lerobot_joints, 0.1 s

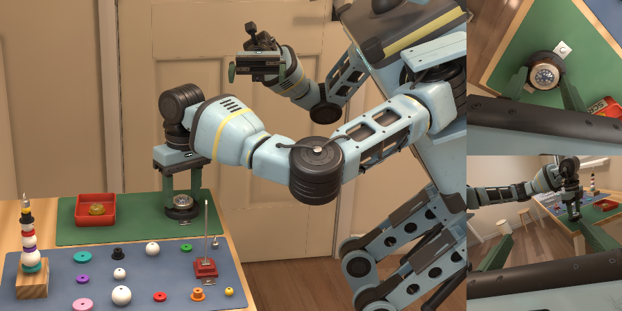R joints 48 28 -7 130 -80 66 -33, 416 -90 184, 12 99 -7, 99 -12 -6, 110. L joints 101 36 -63 85 -109 103 166, 589 247 34, 0 1 -100, 83 55 0, 54. Torso joints 324. Camera 562 1608 758, -5 -91 -42, -100 4 3
{"right_j1.pos": 47.9, "right_j2.pos": 28.4, "right_j3.pos": -7.3, "right_j4.pos": 130.0, "right_j5.pos": -80.0, "right_j6.pos": 65.9, "right_j7.pos": -33.4, "right_grip.pos": 100, "left_j1.pos": 101.4, "left_j2.pos": 36.4, "left_j3.pos": -62.5, "left_j4.pos": 85.0, "left_j5.pos": -108.8, "left_j6.pos": 102.7, "left_j7.pos": 166.0, "left_grip.pos": 49, "t1.pos": 324.3}

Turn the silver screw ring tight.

{"right_j1.pos": 47.9, "right_j2.pos": 28.4, "right_j3.pos": -7.2, "right_j4.pos": 130.0, "right_j5.pos": -80.0, "right_j6.pos": 65.9, "right_j7.pos": -33.4, "right_grip.pos": 100, "left_j1.pos": 101.4, "left_j2.pos": 36.4, "left_j3.pos": -62.5, "left_j4.pos": 85.0, "left_j5.pos": -108.8, "left_j6.pos": 102.8, "left_j7.pos": 166.0, "left_grip.pos": 13, "t1.pos": 324.3}
